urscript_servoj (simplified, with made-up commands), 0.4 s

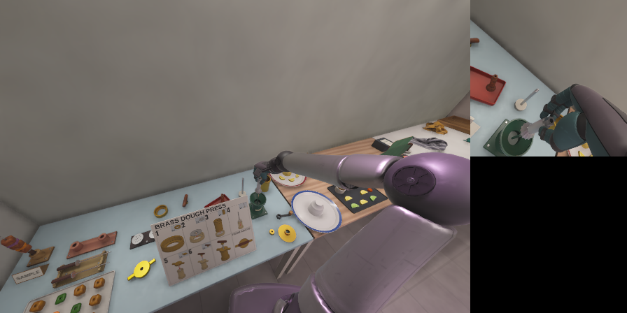R joints 42 29 52 108 -14 20 -18, 548 66 251, 0 0 -100, 87 49 0, 9, tips 15 33 124, 24 58 125, 6 57 125, -10 43 56, -22 42 51. Torso joints 679. Base. Camera 27 158 824, 77 4 -63, 5 -100 0
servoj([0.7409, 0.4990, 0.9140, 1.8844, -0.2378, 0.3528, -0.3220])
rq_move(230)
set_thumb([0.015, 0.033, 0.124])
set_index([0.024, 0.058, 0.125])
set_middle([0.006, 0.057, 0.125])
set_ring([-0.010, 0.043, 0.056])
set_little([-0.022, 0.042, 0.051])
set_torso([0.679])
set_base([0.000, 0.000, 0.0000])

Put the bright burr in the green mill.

servoj([0.7482, 0.4899, 0.9057, 1.9041, -0.2355, 0.3362, -0.3140])
rq_move(255)
set_thumb([0.016, 0.054, 0.116])
set_index([0.021, 0.047, 0.121])
set_middle([0.005, 0.046, 0.119])
set_ring([-0.010, 0.044, 0.056])
set_little([-0.021, 0.042, 0.051])
set_base([0.000, 0.000, 0.0001])
